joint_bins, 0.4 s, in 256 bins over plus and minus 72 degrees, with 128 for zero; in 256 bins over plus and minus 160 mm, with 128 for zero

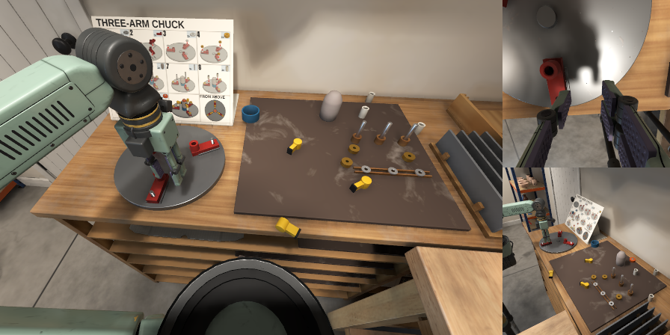R joints -94 105 69 126 65 98 -24, 540 163 955, 0 1 -100, -22 -98 -1, 37. Torso joints 613. Camera 232 -4 1337, 63 -4 -78, -6 -100 0

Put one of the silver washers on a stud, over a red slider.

148 132 126 136 123 123 123 79 128
